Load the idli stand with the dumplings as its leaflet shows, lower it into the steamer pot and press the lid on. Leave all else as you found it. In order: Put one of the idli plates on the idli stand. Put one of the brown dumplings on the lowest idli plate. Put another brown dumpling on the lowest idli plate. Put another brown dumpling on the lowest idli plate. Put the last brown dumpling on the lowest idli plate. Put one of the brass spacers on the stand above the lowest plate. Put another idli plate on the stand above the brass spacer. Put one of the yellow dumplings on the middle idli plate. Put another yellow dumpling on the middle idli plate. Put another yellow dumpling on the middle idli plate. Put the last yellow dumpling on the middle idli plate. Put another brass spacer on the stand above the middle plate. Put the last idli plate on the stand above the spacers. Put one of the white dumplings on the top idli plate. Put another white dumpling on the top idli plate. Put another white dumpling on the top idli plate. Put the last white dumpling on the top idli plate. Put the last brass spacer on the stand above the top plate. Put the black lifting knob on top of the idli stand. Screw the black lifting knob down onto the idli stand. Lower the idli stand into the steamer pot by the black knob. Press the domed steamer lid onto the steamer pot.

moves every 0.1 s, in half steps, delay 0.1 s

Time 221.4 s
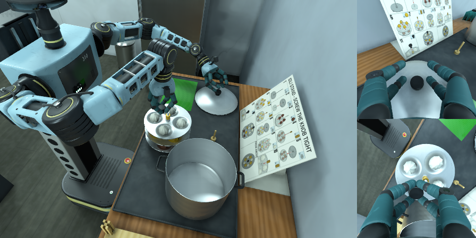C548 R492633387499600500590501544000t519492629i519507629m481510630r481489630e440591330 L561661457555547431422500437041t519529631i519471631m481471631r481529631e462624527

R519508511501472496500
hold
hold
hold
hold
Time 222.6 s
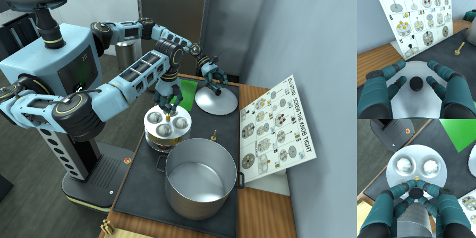C548 R496634389500600500581500559000t519492629i519507629m481510630r481489630e443592335 L561661456556547431422500437041t519529631i519471631m481471631r481529631e462624527

hold
R496502502
R496504502
R496510502
R497512500
R497510500
hold
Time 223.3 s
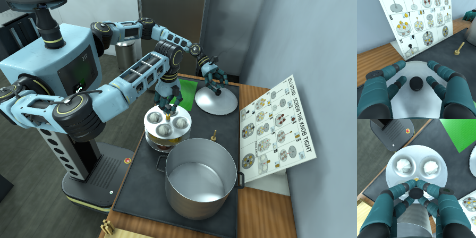C548 R496636390500600500581500559000t519492629i519507629m481510630r481489630e443593335 L561661456556547431422500437041t519529631i519471631m481471631r481529631e462624527

hold
hold
R498496499
R498490499
hold
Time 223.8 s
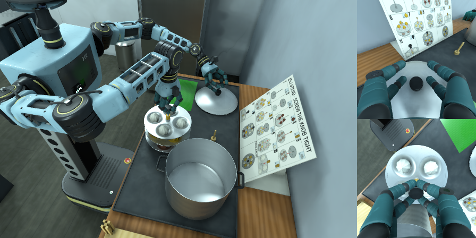C548 R496636390500600500581500559000t519492629i519507629m481510630r481489630e444593335 L561661456556547431422500437041t519529631i519471631m481471631r481529631e462624527

R496492499
hold
hold
hold
R497500500
R497504500
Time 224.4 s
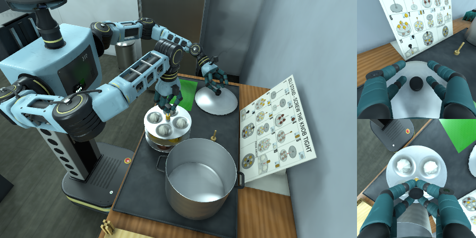C548 R496635390500600500581500559000t519492629i519507629m481510630r481489630e443593335 L561661456556547431422500437041t519529631i519471631m481471631r481529631e462624527

R497508500
R497510500
R498508499
hold
hold
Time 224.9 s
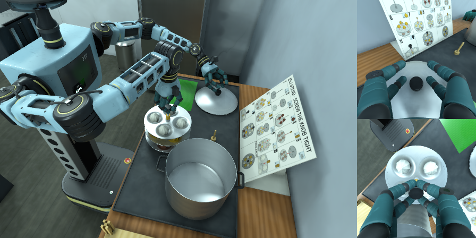C548 R496636390500600500581500559000t519492629i519507629m481510629r481489630e444593335 L561661456556547431422500437041t519529631i519471631m481471631r481529631e462624527

hold
R497496497
R497492497
R498490499
R497492500
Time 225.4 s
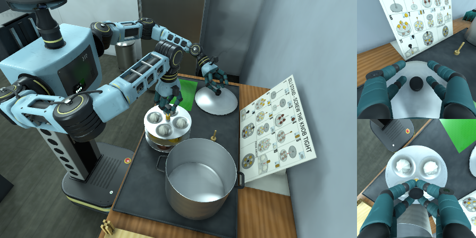C548 R496635390500600500581500559000t519492629i519507629m481510630r481489630e444593335 L561661456556547431422500437041t519529631i519471631m481471631r481529631e462624527

hold
R496498499
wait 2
R498498496
R501500493
R501502493
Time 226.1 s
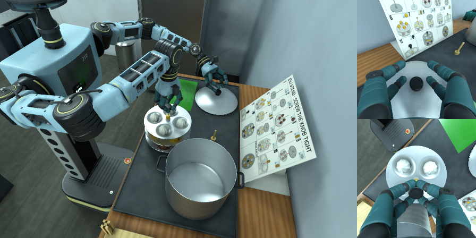C548 R496635390500600500581500559000t519492629i519507629m481510630r481489630e444593335 L561661456556547431422500437041t519529631i519471631m481471631r481529631e462624527

R498506496
R497508497
R496510499
hold
R498504499
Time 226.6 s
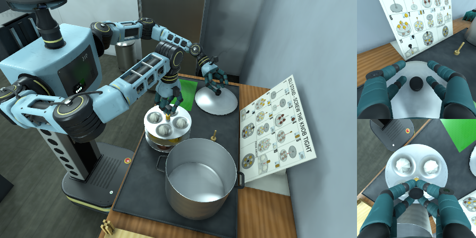C548 R496636389500600500581500559000t519492629i519507629m481510630r481489630e444593335 L561661456556547431422500437041t519529631i519471631m481471631r481529631e462624527

hold
hold
hold
R496502499
R496504499
R497508500
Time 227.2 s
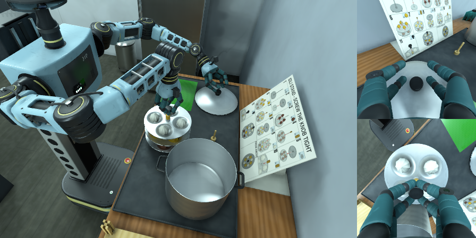C548 R496637389500600500581500559000t519492629i519507629m481510630r481489630e444594335 L561661456556547431422500437041t519529631i519471631m481471631r481529631e462624527

R497508500500508500500
R497506500500546500500
R497502497500590500500
R497500497500622500500
R497500497500634500500e496484505
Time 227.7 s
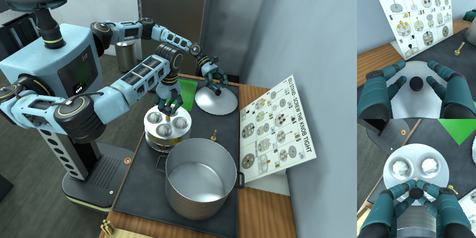C548 R496638390500600500592500539000t519492629i519507629m481510630r481489630e444594335 L561661456556547431422500437041t519529631i519471631m481471631r481529631e462624527

R496500499501638498500
R496500499501640498500
R496500499501640498500
R496500499501640498500
R496500499501638498500
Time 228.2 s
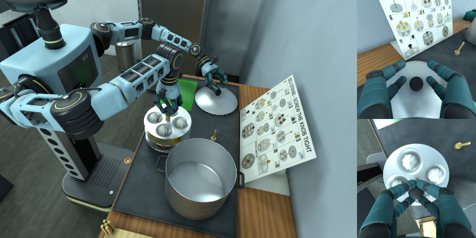C548 R496638389500600499575500434000t519493629i519507629m481510630r481489630e443590335 L561661456556547431422500437041t519529631i519471631m481471631r481529631e462624527

R496500499501638498500e496482505
R496500499500638500500
R497500500500640500500
R496500502500640500500
R496500502501640498500
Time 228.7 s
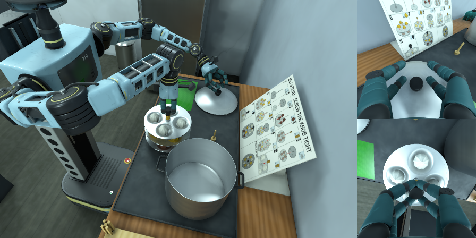C548 R496638389500600500491500400000t519493629i519507629m481510630r481489630e442587336 L561661456556547431422500437041t519529631i519471631m481471631r481529631e462624527

R497500500500638497500e492478506
R497500500498638499500
R497500500500640500500
R497500500500640500500
R497500500500640500500
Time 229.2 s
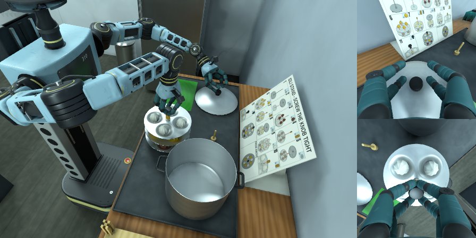C548 R496638389500600500410500457000t519493629i519507629m481510630r481489630e440583337 L561661456556547431422500437041t519529631i519471631m481471631r481529631e462624527

R498500499498638499500e493474518
R497500500500638500500
R499500502500640500500
R500500500500640500500
R498500499500640500500
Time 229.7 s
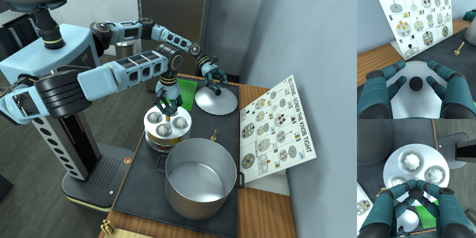C548 R496638389500600500417500556000t519493629i519507629m481510630r481489630e438577339 L561661456556547431422500437041t519529631i519471631m481471631r481529631e462624527

R498500499500638500500
R498500499500638500500e492472525
R498500499500640500500
R498498499500632500500
R498498499500594500500
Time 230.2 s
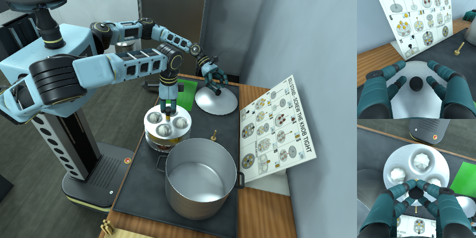C548 R496638390500600500507500600000t519493629i519507629m481510630r481489630e436572343 L561661456556547431422500437041t519529631i519471631m481471631r481529631e462624527

hold
hold
hold
hold
R497500497500498500500i500491496
R497500497500494500500t499500500i500496498m500494498r500507498
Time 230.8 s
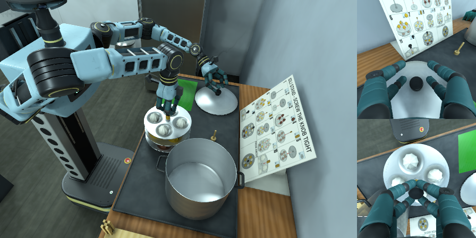C548 R496638390500600500546500589000t519492629i519507629m481510630r481489630e435569345 L561661456556547431422500437041t519529631i519471631m481471631r481529631e462624527

R497500497500482500500t499493501i500505501m500503500r500498500
R498500499500464500500t499488502i500512502m500509501r500492501
R498500499500426500500t499488502i500513502m500510501r500491501
R498500499502390501500t500491501i500513501m500510501r500491501
R497498497502366501500t500497501i500507501m500505501r500496501
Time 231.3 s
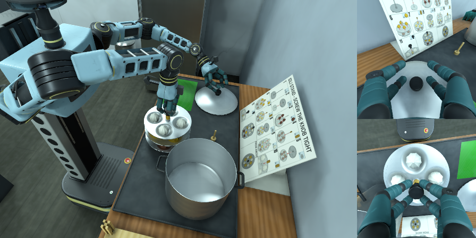C548 R496638390500600500527500596017t518483631i519515631m481516630r481483630e435571344 L561661456556547431422500437041t519529631i519471631m481471631r481529631e462624527

R497498497500356500500i500502500m500501500
R496500499500352500500t500501500i500499500
R497500500500352500500m500499500r500501500
R497500500500352500500e511526491
R498498499500352500500
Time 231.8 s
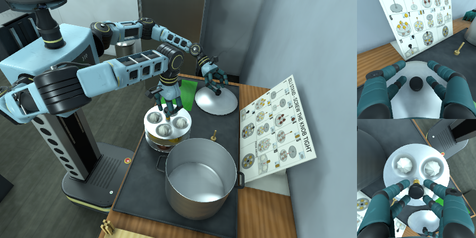C548 R496638390500600500422500563025t519480631i519521631m481520631r481479631e439578339 L561661456556547431422500437041t519529631i519471631m481471631r481529631e462624527

R497498497500352500500
R497498497500352500500
R496500499500352500500
R496500499500352500500
R498500499500352500500e508520494
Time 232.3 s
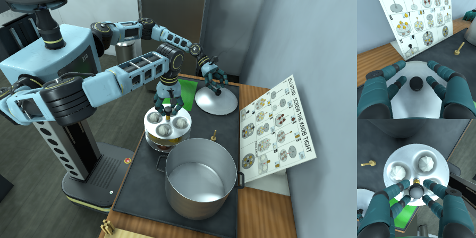C548 R496638390500600500405500469024t519480631i519521631m481520631r481480631e440583337 L561661456556547431422500437041t519529631i519471631m481471631r481529631e462624527

R498500499500352500500
R498500499500352500500
R497500497500352500500
R497500497502352501500
R496498499502352501500
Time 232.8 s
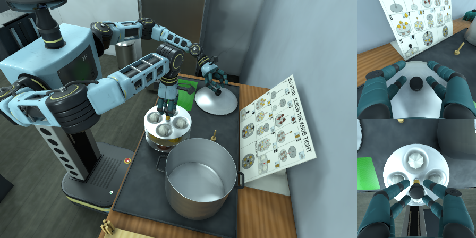C548 R496638390500600499497499400024t519480631i519521631m481520631r481480631e442588336 L561661456556547431422500437041t519529631i519471631m481471631r481529631e462624527

R496498499502352501500e504516498
R496500499500352500500
R498500499500352500500
R498500499500352500500
R498498499502352501500
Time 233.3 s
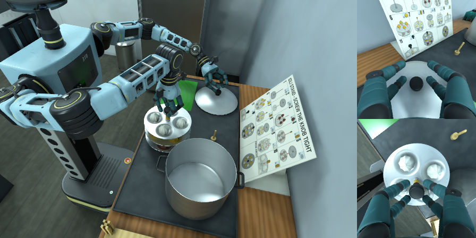C548 R496638390500600499582500443024t519480631i519521631m481520631r481480631e443591335 L561661456556547431422500437041t519529631i519471631m481471631r481529631e462624527

R497500497502352501500
R498498499500352500500e504512501
R496500499500360500500
R496498499500400500500
R496500499500448500500
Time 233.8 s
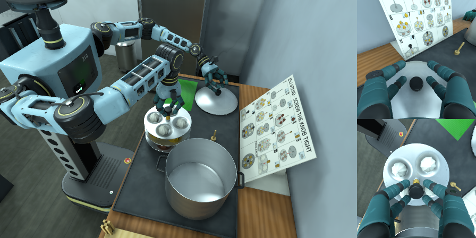C548 R496638390500600500588500547024t519480631i519521631m481520631r481480631e444594335 L561661456556547431422500437041t519529631i519471631m481471631r481529631e462624527

R498500499500482500500
hold
hold
hold
R497498500500502500500t500505500i500495500m500496500r500506500
R497498500500504500500
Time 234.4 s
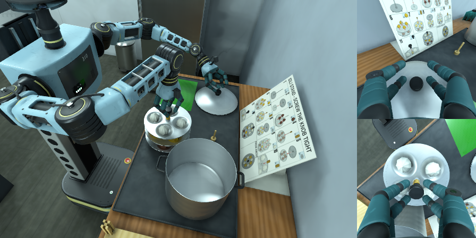C548 R496638390500600500575500566024t519480631i519521631m481520631r481480631e444595335 L561661456556547431422500437041t519529631i519471631m481471631r481529631e462624527

R497498500500508500500t500505500i500495500m500496500r500506500
R496498499500512500500t500505500i500495500m500496500r500506500
R497498497501522498500t500505500i500495500m500496500r500501500
R497498497501538498500i500495500m500496500
R498498499500572500500m500496500
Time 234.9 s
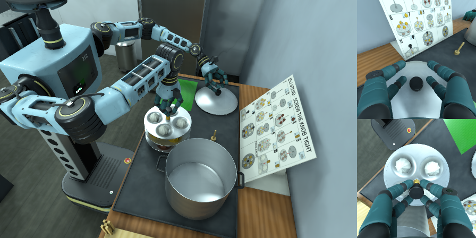C548 R496638390500600500581500559009t519488631i519513631m481514631r481486632e444595335 L561661456556547431422500437041t519529631i519471631m481471631r481529631e462624527

R497498500500604500500t500503498i500496498m500496498r500507497
R497500500500626500500t500506497i500492496m500491496r500513495e496486502
R496500499500634500500t500509496i500488494m500487494r500517493
R496498499500636500500i500489495
R497498500498636499500
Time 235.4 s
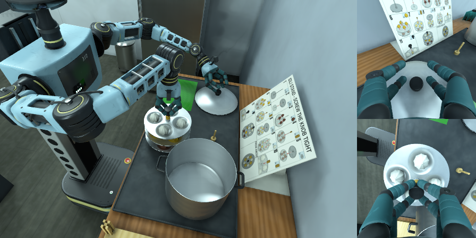C548 R496638390500600500600500492002t519491630i519509630m481512630r481489630e443593335 L561661456556547431422500437041t519529631i519471631m481471631r481529631e462624527

R498498499500636497500i500489495m500487495
R498498499500636497500t500506498e495482503
R497498500501636498500r500514494
R497498500500638500500
R497498500500638500500
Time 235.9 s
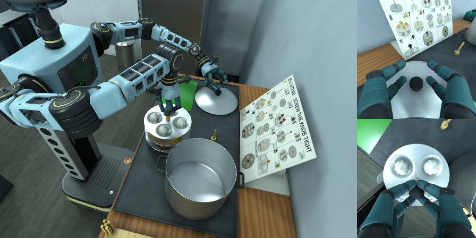C548 R496638390500600500545500411000t519493629i519509630m481511630r481490630e442589335 L561661456556547431422500437041t519529631i519471631m481471631r481529631e462624527

R496498499500638500500
R496498499501636498500e495480506
R496498499500636500500
R496496499498636499500
R496496499500636500500
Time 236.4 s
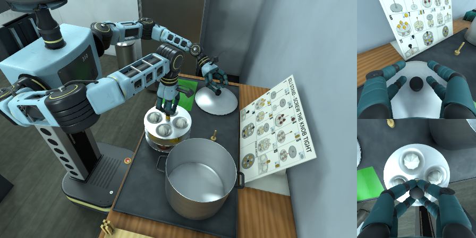C548 R496638389500600500447500415000t519493629i519509630m481511630r481491630e441585336 L561661456556547431422500437041t519529631i519471631m481471631r481529631e462624527

R497498500500636500500
R497496500500638500500e494476513
R496498499498638499500
R496498499498638499500
R497498500500636500500
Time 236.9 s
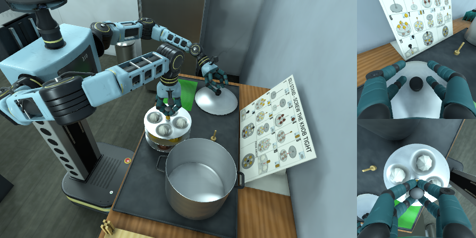C548 R496638389500600500400500501000t519493630i519509630m481511630r481490630e439581338 L561661456556547431422500437041t519529631i519471631m481471631r481529631e462624527

R497496500500636500500i500490496r500513495
R497496500500636500500m500489496
R497498500500638500500e490474521
R497498500500638500500r500512495
R497498500500636500500t499505498i500491496m500490496
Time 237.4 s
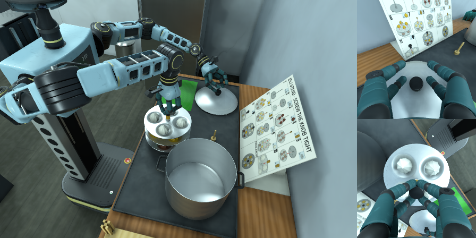C548 R496638390500600500458500591000t519493630i519508630m481511631r481490631e437574342 L561661456556547431422500437041t519529631i519471631m481471631r481529631e462624527

R498498499500636500500t499504499i500492497m500491497r500510496
R498498499500630500500t499503499i500493497m500492497
R498498499501592498500i500494498m500493497r500509497
R498498499501548498500t499502499i500495498m500494498r500508497
Ri500496498m500495498r500506497
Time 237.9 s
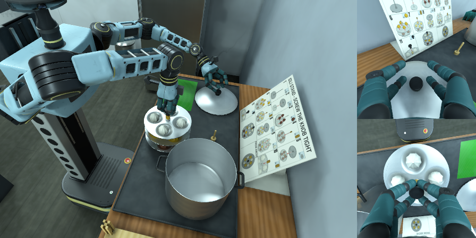C548 R496638390500600500540500592000t519492630i519508630m481511631r481490631e435570345 L561661456556547431422500437041t519529631i519471631m481471631r481529631e462624527

Rt500501500i500497499m500496499r500505498
R497498500500500500500i500498499m500497499
hold
Rr500505498
R497498500500498500500t499500500i500499500m500498499r500504499
R498498499500496500500t499495500i500504500m500502499r500499499
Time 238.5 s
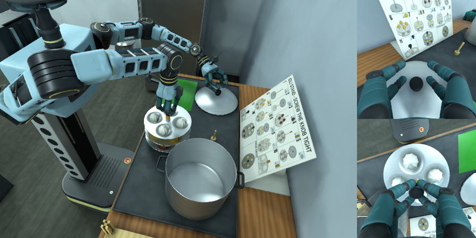C548 R496638390500600500546500589001t519491631i519509630m481511631r481489631e435570345 L561661456556547431422500437041t519529631i519471631m481471631r481529631e462624527

R498498499500488500500t499490500i500509500m500507500r500493499
R498498499500476500500t500489500i500511500m500508500r500492499
R496498499500446500500t500491501i500510501m500507501r500492500
R496500499500406500500t500496500i500505500m500504500
R497500497500374500500t500499500i500502500r500498500
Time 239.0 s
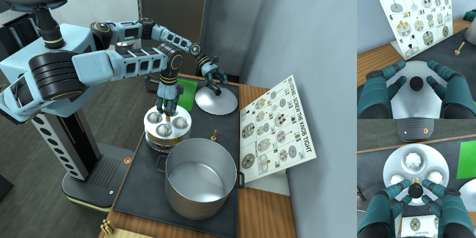C548 R496638390500600500527500596023t519480631i519519631m481519631r481481631e435571344 L561661456556547431422500437041t519529631i519471631m481471631r481529631e462624527

R498500499500358500500
R498500499500354500500
R498498499500352500500e512526486
R496498499500352500500
R496498499500352500500
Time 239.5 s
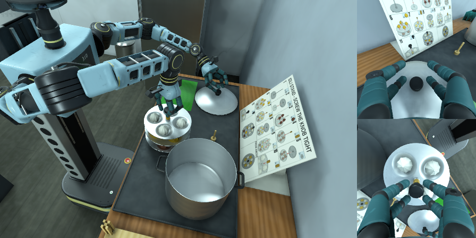C548 R496638390500600500429500571025t519479631i519520631m481520631r481480631e438577340 L561661456556547431422500437041t519529631i519471631m481471631r481529631e462624527

R496500499500352500500
R497500497500352500500
R498500499500352500500
R498500499500352500500e510522495
R498500499500352500500
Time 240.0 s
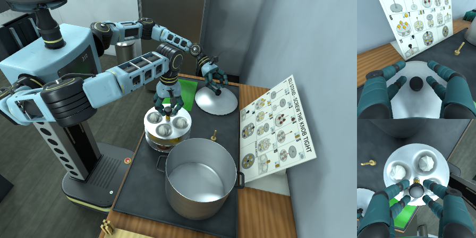C548 R496638390500600500405500468025t519479631i519520631m481520631r481480631e440582337 L561661456556547431422500437041t519529631i519471631m481471631r481529631e462624527

R497498497500352500500
R496498499500352500500
R497500497500352500500
R496500499500352500500
R497500500502352501500e506516500
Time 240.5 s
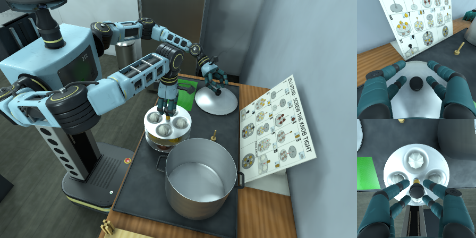C548 R496638390500600500486500401025t519479631i519520631m481520631r481480631e442587336 L561661456556547431422500437041t519529631i519471631m481471631r481529631e462624527

R497500500502352501500
R498498499500352500500
R497498497500352500500
R497500497500352500500
R497500497500352500500
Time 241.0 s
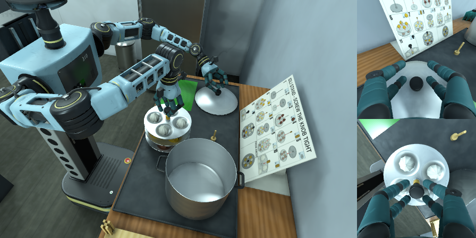C548 R496638390500600500583500444025t519479631i519520631m481520631r481480631e443591335 L561661456556547431422500437041t519529631i519471631m481471631r481529631e462624527

R497500497500352500500
R498498499500352500500
R497500500500352500500e506508505
R497500500500378500500
R496500499500426500500
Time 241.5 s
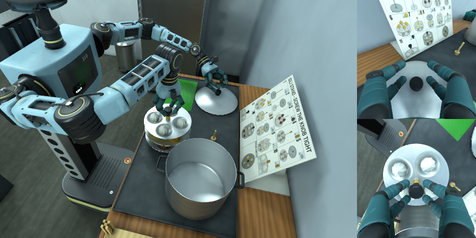C548 R496638390500600500588500548025t519479631i519520631m481520631r481480631e444594335 L561661456556547431422500437041t519529631i519471631m481471631r481529631e462624527

R497498497500468500500
hold
hold
hold
R497500500500502500500t500505500i500496500m500496500r500504500
R497500500500504500500
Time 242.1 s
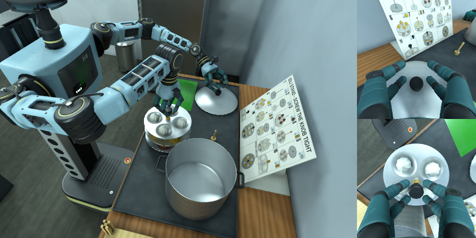C548 R496638390500600500575500566024t519480631i519520631m481520631r481480631e444595335 L561661456556547431422500437041t519529631i519471631m481471631r481529631e462624527

R497500500500508500500t500505500i500496500m500496500r500504500
R498500499500512500500t500505500i500496500m500496500r500504500
R497500497500522500500t500505500i500496500m500496500r500504500
R497500497500538500500t500505500i500496500m500496500r500504500
R496500499500572500500t500503500i500496500m500496500r500499500
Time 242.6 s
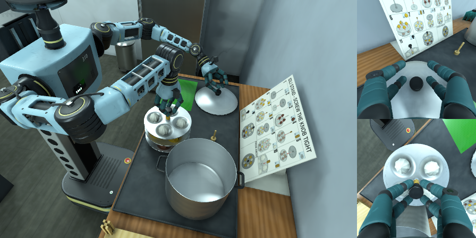C548 R496638390500600500581500559010t519488631i519514631m481514631r481485631e444594335 L561661456556547431422500437041t519529631i519471631m481471631r481529631e462624527

R497498500500604500500t500502499i500498499m500498499r500502499
R497498500500626500500t500505497i500494497m500493497r500507497
R497498500501634498500t500508496i500489495m500487494r500513495
R496498499501636498500t500508496i500489495m500487494r500514494
R496498499501636498500i500490496m500487495e497482503
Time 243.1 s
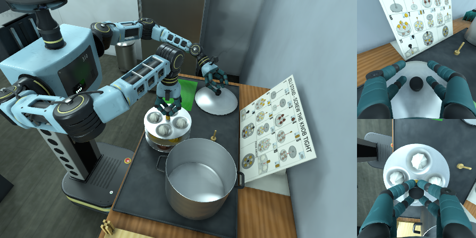C548 R496639390500600500598500482001t519492629i519509629m481511630r481488630e443593335 L561661456556547431422500437041t519529631i519471631m481471631r481529631e462624527

R497498500500636500500m500488495r500512495
R497498500500636500500
R497498500500636500500
R497498500498638499500
R497498500498638499500
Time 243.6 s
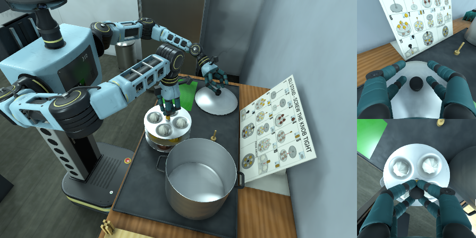C548 R496639390500600500526500403000t519493629i519508629m481511630r481490630e442589335 L561661456556547431422500437041t519529631i519471631m481471631r481529631e462624527

R497498500500636500500e493478508
R497498500501636498500
R496498499501636498500
R496498499498638499500
R496498499500638500500
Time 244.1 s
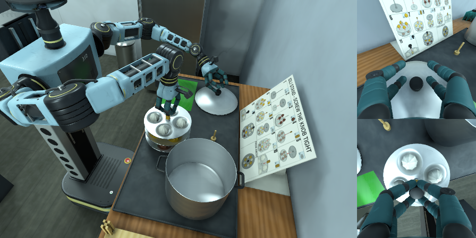C548 R496639390500600500431500427000t519493629i519508629m481511630r481490630e441585336 L561661456556547431422500437041t519529631i519471631m481471631r481529631e462624527

R497498500500638500500
R497496500500636500500
R497496500500636500500
R497498500500636500500e492476515
R497498500500636500500
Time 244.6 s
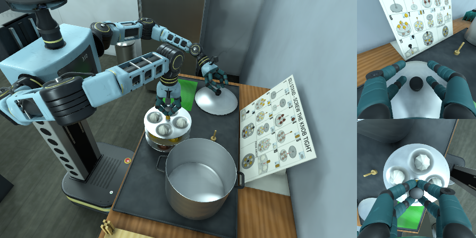C548 R496639390500600500402500521000t519492629i519508629m481511630r481490630e439581338 L561661456556547431422500437041t519529631i519471631m481471631r481529631e462624527

R497498500500638500500
R498498499500638500500
R498496499498638499500
R498496499500636500500
R497496500500636500500
